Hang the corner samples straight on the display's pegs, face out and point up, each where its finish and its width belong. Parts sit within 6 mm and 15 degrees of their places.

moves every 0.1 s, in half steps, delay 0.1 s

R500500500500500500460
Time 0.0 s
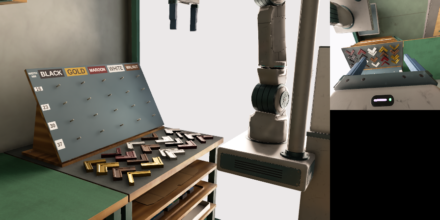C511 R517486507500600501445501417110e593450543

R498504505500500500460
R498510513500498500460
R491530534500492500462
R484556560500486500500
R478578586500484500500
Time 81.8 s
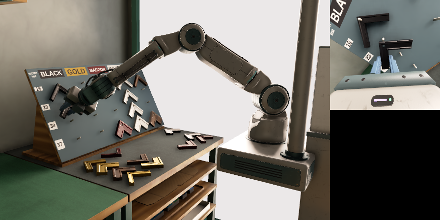C511 R405561544425547547566562542022e523492539

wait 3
R501496506
R499492512
R499490514501498502500
R496492514
R493498513
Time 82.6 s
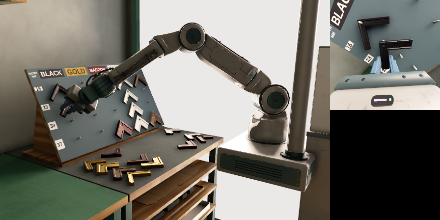C511 R405560546425547546565563543022e524491540

R489504513
R486510512
R485510510
R485510510
R487508509
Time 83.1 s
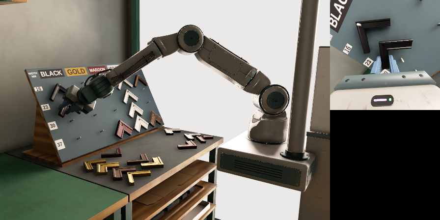C511 R402561549425547546565563543022e522494541

R489506506
R495502503
hold
hold
R500500500500500500517
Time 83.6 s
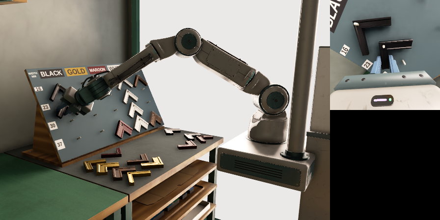C511 R400562550424547546565563543022e520496542

hold
hold
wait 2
R507496496
R514490492
R525484487
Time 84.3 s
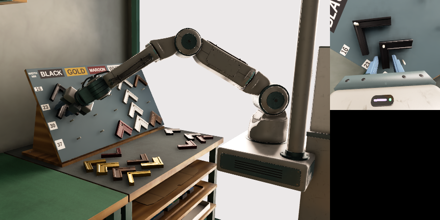C511 R400562550425547546565563543039e521496541

R534482482496502500500
R549490481483510502500
R562498481465520507500
R576516485446532508500
R585530489429544511500
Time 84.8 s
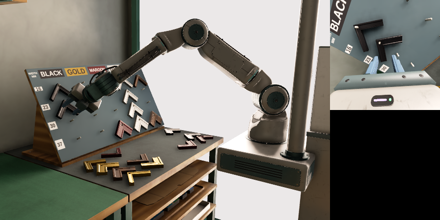C511 R410560545426550545566569531039e527487541

R589538493422554512500
R591540492422560510500e531464529
R591542492425564508500e529470530
R591542492428568504500e528472523
R590542491431572503500e528476519
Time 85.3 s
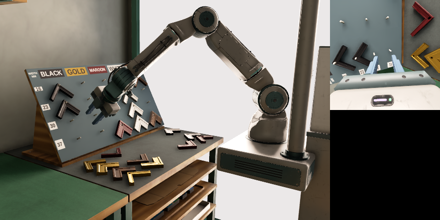C511 R433569543440571537554570453039e536477547

R590540491435576501500
R591542492438578499500
R591540492442580497500
R591538492447584494500
R591538492452586491500
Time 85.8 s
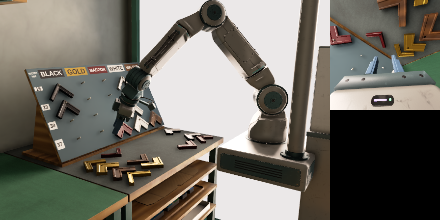C511 R457579541460589524501527404039e543471550

R590538491456588489500
R590538491459590488500
R591540492464590483500
R591542492469590480500
R584544492475584479500e495504516
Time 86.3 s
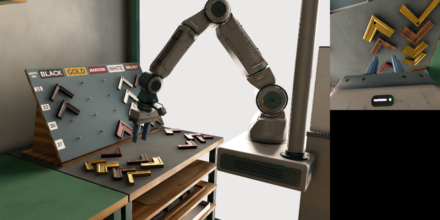C511 R481589539484598510430496429039e547468553

R573542493482572483500
R550536496488550486500
R528526497494528492500
R511518499
R503510501
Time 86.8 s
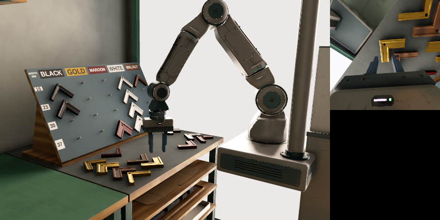C511 R496599538500600500403500476039e545469555

R500504500
R498502501500500500500
R500500500
hold
hold
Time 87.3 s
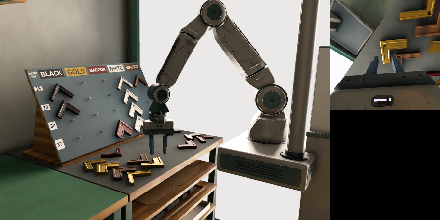C511 R497600538500600500403500478039e544470555

R499506498
R499514498
R497522499
R499528498
R500532500
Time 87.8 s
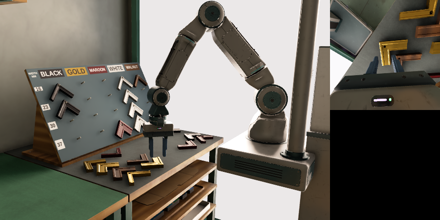C511 R496604537500600500403500477039e542471554

R500532500
R500522500501500502500
R500512500
hold
hold
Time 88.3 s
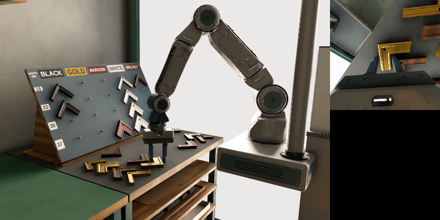C511 R496609537500600500403500477039e538475553

hold
R500500500500500500461
hold
hold
hold
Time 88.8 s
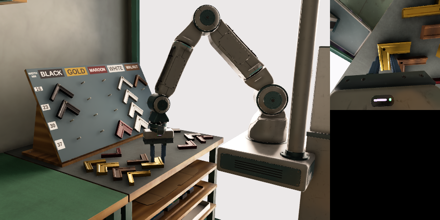C511 R496610537500600500403500477029e538475553

R500494500
R500486500
R500474500
R500464500
R493456504502490504500
R481454510506474506500
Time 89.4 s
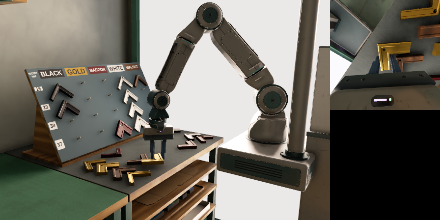C511 R496605537500600500403500477029e541472553

R465458516511450512500
R450466522518430517500e515488503
R440474527525416518500
R435476530530410518500
R435478530535410515500
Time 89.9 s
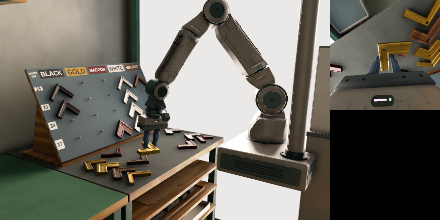C511 R486595542486599509425495434029e546468554

R436476529539412513500
R436476529544414511500
R436476529549416508500
R436476529553418506500
R436476529556420502500e489510483
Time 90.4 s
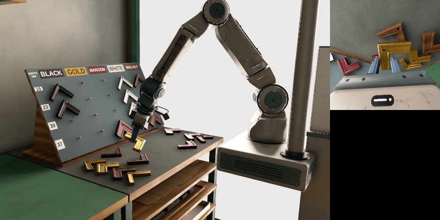C511 R470589549463590523493522403029e545469549

R436474529561422499500e486512487
R436474529564426498500
R436474529568430496500
R436474529571432494500
R436474529572436491500
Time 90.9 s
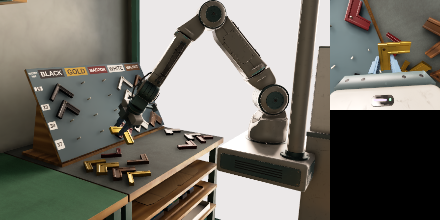C511 R453583557443574536551566445029e541472545

R436474529576440489500
R436476529576446489500
R440480527571454489500
R450486524556468491500
R466494518536480495500
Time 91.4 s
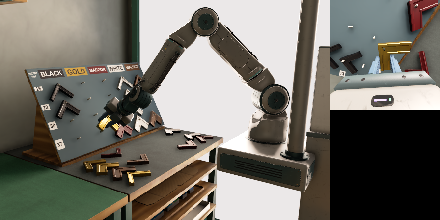C511 R436577564428553545567570525029e534478540

R480500513517490498500
R487504509
R492504506
R495504503
hold
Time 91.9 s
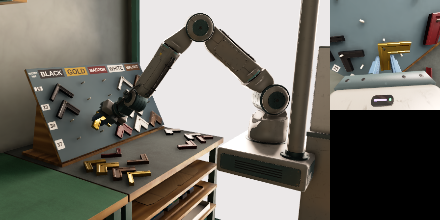C511 R430577567425547546565562543029e531482540

hold
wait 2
R500498504
R500494509
R501490515
R502490517502498499500
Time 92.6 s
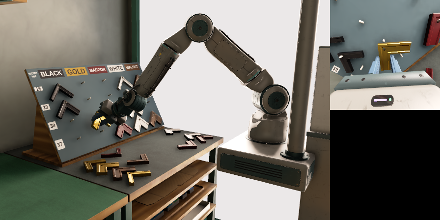C511 R430577568425547546565563542029e531482540

R499492516
R496496514
R492500511
R490506510
R485508510
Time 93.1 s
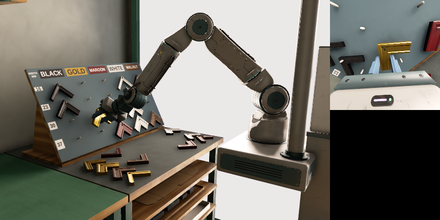C511 R429575572425547546565562543029e531482542

R483510511
R485510510e489512497
R486508508
R491506505
R495504503
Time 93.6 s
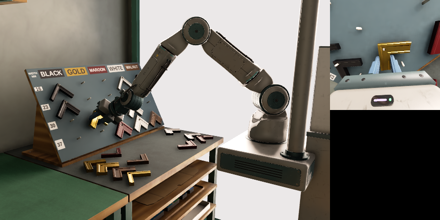C511 R425578574425547546565562543029e528485542

R497500504
hold
R500500500
hold
R500500500500500500520
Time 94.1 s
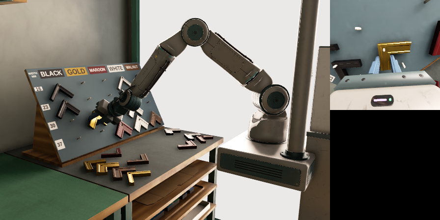C511 R425578575425547546565562543029e527486542

hold
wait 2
R502500499
R507496496
R515490490
R525484487
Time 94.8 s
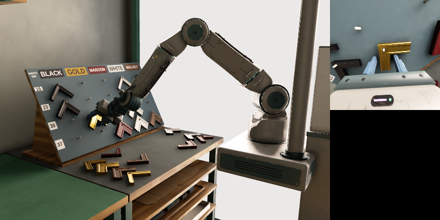C511 R425578574425547546565562543049e528485542

R534482487499500498500
R548488502494500492500
R564494523491502487500
R581508554484502479500
R589522578481502472500
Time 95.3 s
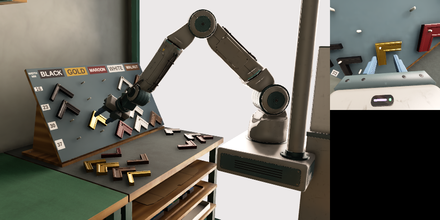C511 R436575574427552545568560541049e535478543

R594530593476502467500
R595532594477502465500
R596532596477502465500
R595530594478502467500
R595530594476504467500e489508506
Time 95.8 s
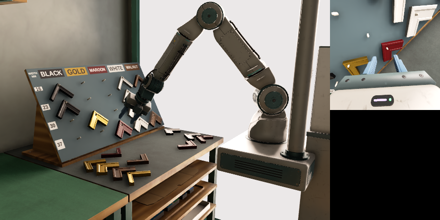C511 R459582596447578533584545530049e543470554

R597530593478504467500e482516517
R599530597479504464500e476524531
R598530595477502465500
R597532593477504465500
R596534592479504466500
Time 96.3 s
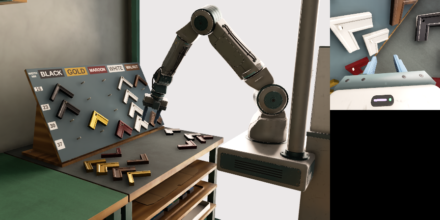C511 R484590621474595517595523520049e539475560

R590534584480502467500
R577534572483502473500
R554530551488502482500
R527524526494502489500
R510516510
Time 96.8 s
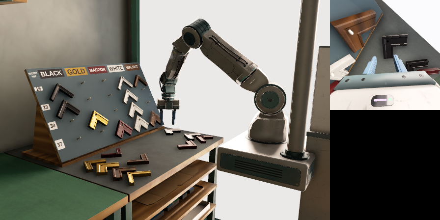C511 R505598641499600501599501515049e532487575

R504510503499500498500
hold
hold
hold
R500506500
R501514502501502502500
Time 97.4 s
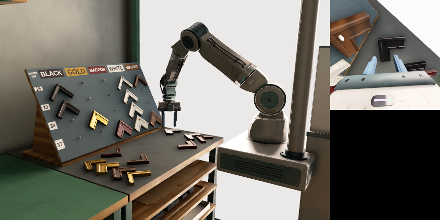C511 R507600642501600500599499515049e531489577

R503524501
R503530501
R500534500
R500532500
R500522500
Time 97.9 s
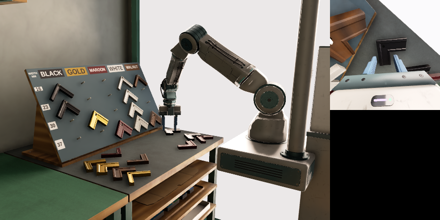C511 R507607642500600500599500514049e530492579

R500512500
hold
hold
hold
R500500500500500500460
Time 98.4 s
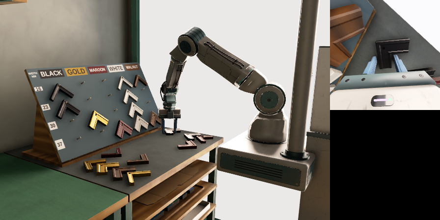C511 R507610642500600500599500514049e529494580

R500500500500500500460
R500500500500500500460
R500500500500500500490
R500494500500500500490
R500486500500500500490
R500474500
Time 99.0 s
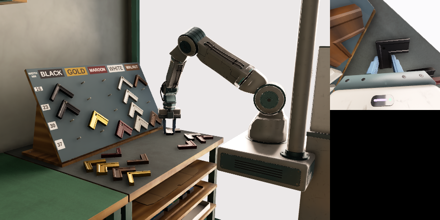C511 R507610642500600500599499514036e529494580

R499464498
R491458487502500504500
R475460466505500509500
R455468440508498514500e520454453
R432478414513498520500
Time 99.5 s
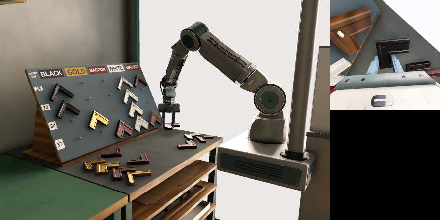C511 R505601639497600502599502514036e531487575

R420488396516498526500
R415494387517498527500
R413496388517496527500
R413496388519496526500
R415494387519498526500
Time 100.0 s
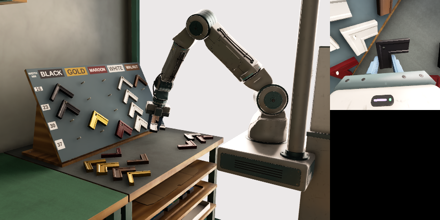C511 R485598614476596515596521518036e536477558

R415494387517498527500
R415494387516498526500
R413492388517498527500e493506461
R414492385519498526500e485516454
R412492386519498526500e480524445
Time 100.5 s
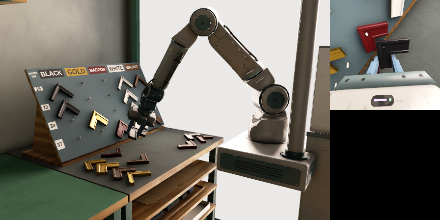C511 R463596584455584528589539525036e536476545

R416494388519498526500e475534432
R415492387519498526500
R414490385519498526500
R414492385519498526500
R416494393519498526500
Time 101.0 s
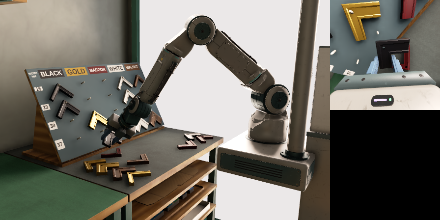C511 R441594555436566540577554534036e530485527

R421496406518498525500
R436498430512498518500
R456502460507498512500
R475504486
R485504501
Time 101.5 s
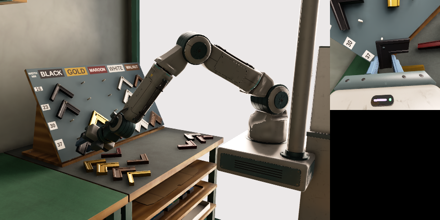C511 R423594533425548546566562542036e525500513

R491504505
R496502505
hold
R499500503
hold
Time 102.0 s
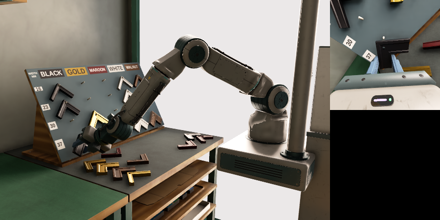C511 R420595534425547546565563542036e523502513

hold
hold
R500496504
R501492511
R502490517
R501488520
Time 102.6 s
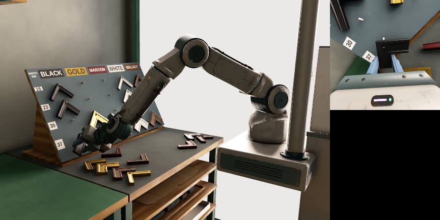C511 R420594535425547546565563542036e523502514

R499492519
R497494515
R493500513
R490504510
R485510510
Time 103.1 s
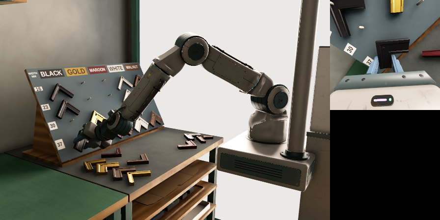C511 R420592539425547546565563542036e523501516

R482512509
R483510511
R489508508
R491504505
R495502503
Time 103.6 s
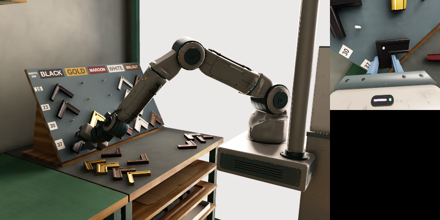C511 R416595542425547546565563542036e521504518

R496502502
hold
hold
R500498500500500500510
R500498500500500500509
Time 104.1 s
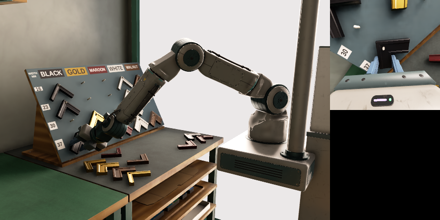C511 R415596542425547546566563542036e520505518

hold
hold
hold
R507496496
R514492492
R525484487
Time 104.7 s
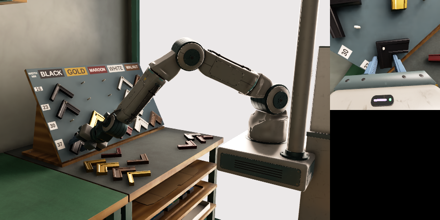C511 R416595541425547546566563542045e520505518

R535482481497502499500
R551484480483508498500
R564488484466518495500
R578496493443532492500
R588506496430544487500
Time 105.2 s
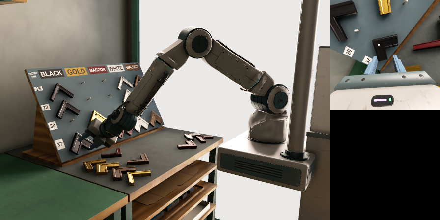C511 R428592537430556544570567526045e526495518

R595510499424554484500
R597512499424562481500
R597512499430568478500
R597512499434572474500
R598512498441574470500
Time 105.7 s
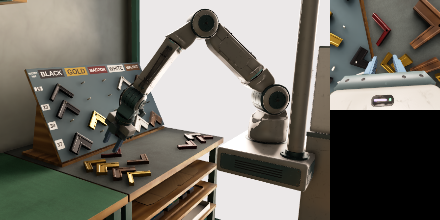C511 R452594537460588526571548448045e533480536

R598514498448576466500
R590516495456572464500
R580518496466564466500
R555520498478544475500
R530520497487526484500
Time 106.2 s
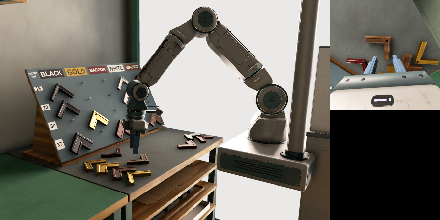C511 R475598536496600503530504405045e536477554

R511514499
R503508501
R501504502
hold
hold
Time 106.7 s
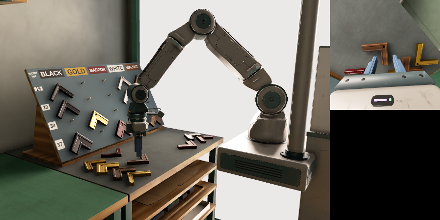C511 R477600536501600500523500403045e534479557

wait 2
R500506500500500500493
R501512502
R501522502
R501528502
R500532500
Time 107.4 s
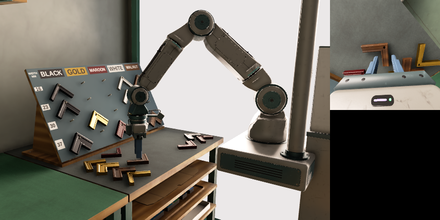C511 R477603536501600500523500403038e533480557

R500530500
R500522500
R500510500
R500504500
hold
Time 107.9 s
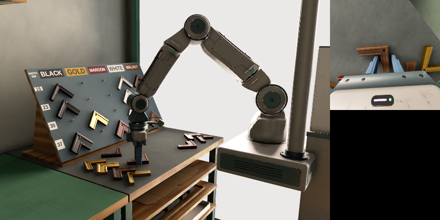C511 R477609536501600500523500403038e530483556

hold
hold
R500498500500500500462
hold
hold
